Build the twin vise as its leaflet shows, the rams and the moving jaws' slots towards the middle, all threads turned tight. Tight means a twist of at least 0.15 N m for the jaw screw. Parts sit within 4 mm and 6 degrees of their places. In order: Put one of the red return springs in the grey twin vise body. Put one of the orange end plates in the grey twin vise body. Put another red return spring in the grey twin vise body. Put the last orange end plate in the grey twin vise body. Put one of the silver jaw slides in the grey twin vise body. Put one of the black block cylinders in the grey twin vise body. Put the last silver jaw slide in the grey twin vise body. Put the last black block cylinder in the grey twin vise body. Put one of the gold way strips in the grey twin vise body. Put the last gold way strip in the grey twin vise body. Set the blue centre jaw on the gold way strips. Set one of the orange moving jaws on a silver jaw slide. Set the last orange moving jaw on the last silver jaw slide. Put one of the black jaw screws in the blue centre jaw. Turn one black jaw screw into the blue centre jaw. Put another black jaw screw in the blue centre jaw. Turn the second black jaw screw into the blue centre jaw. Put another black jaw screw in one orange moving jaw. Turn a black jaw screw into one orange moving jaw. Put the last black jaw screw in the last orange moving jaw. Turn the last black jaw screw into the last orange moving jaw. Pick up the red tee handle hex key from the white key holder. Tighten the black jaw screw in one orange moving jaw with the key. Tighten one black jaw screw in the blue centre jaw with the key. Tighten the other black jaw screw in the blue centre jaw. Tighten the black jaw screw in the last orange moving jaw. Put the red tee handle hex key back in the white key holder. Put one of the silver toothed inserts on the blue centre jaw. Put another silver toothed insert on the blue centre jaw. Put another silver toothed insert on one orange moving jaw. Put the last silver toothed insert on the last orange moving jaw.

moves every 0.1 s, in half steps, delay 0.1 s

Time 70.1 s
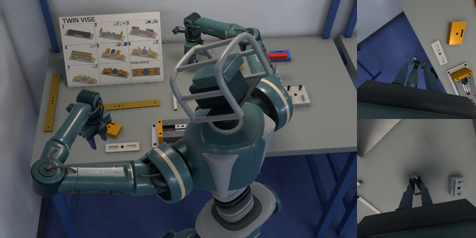C549 R506842633500600499522501598019e562772584 L422814494500600500562500578039e404757421

R471478394498406501500
R472484398498402501500
R474488403498400501500
R475488409498400501500
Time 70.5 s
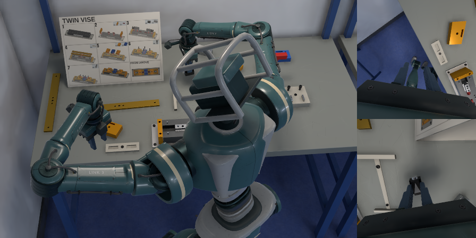C549 R500838611501600500453500588019e569768584 L422814494500600501562500578039e404757421

R476488413496402501500
R477488415498402501500e496490499
R478490417498402501500e487490499
R477488415498402501500e481490499
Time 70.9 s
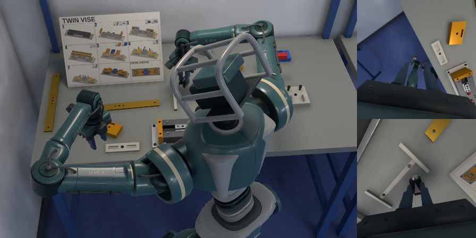C549 R496836594501600500409500542019e569767584 L422814494500600500562500578039e404757421

R477490415498402501500e481492499
R478488417498402501500e475494499
R477488415498402501500e468496498
R476488413498402501500e462494496
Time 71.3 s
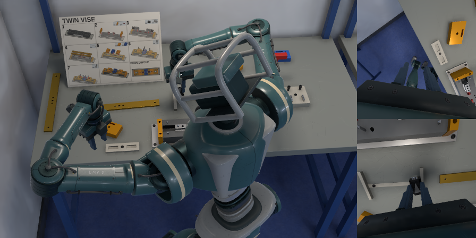C549 R490834573500600500408500460019e563765583 L422814494500600500562500578039e404757421

R475490407498402501500e453496494
R474488403498402501500e446494492
R472486398498404501500e439490488
R474490397498410501500
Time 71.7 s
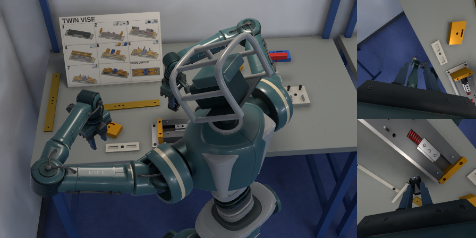C549 R485832553500600500459500409019e551763581 L422814494500600501562500578039e404757421

R479502415500428500500
R484512440500450500500
R492512469498476501500
R497508490498494501500
